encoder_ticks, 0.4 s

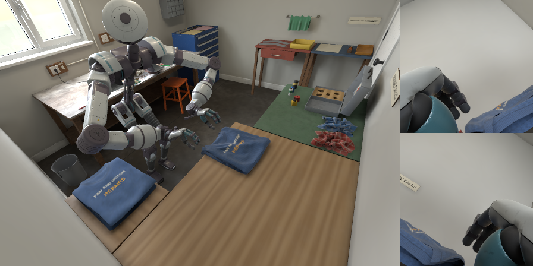R joints 99 45 -121 122 -49 -93 117, 671 -107 21, 87 5 -49, 49 2 87, 61, tips 21 17 153, 30 99 154, 6 99 155. L joints 90 53 -110 123 -55 -79 116, 665 122 22, 86 -14 -50, -49 7 -87, 61, tips 22 -17 153, 30 -99 155, 5 -99 155. Torso joints 397. Base. Camera 1259 -723 797, -51 58 -63, 79 61 -8
3178,2555,670,3438,1495,994,3382,61,21,17,153,30,99,154,6,99,155,3073,2648,798,3451,1418,1153,3368,61,22,-17,153,30,-99,155,5,-99,155,397,0,0,2048

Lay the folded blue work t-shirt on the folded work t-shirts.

3151,2524,680,3381,1450,967,3397,68,21,13,153,30,103,154,6,103,155,3046,2612,812,3402,1381,1097,3373,68,21,-13,153,30,-103,155,5,-103,155,396,0,0,2048
